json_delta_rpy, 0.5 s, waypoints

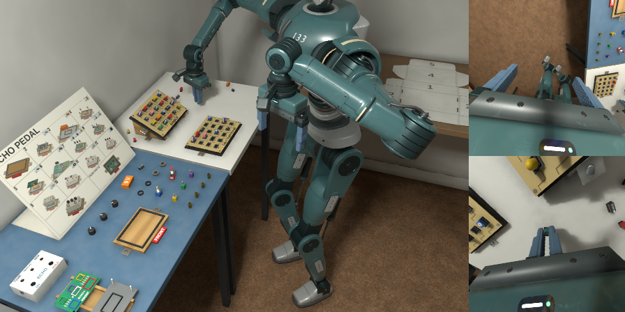R 348 -388 892, 0 0 -100, 45 -89 1, 9. L 292 338 1209, 0 0 -100, 43 -90 0, 110. Base. Camera 618 1064 1817, -21 -73 -65, -95 31 -4

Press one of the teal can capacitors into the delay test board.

{"right": {"position": {"x": -7.1, "y": 184.1, "z": 20.9}, "rotation": {"roll": 0.5, "pitch": -0.2, "yaw": -33.4}, "grip": 0.00}, "left": {"position": {"x": 0.1, "y": 0.0, "z": 0.1}}, "base": {"forward": -0.1, "left": 0.3, "turn_left": 0.0}}
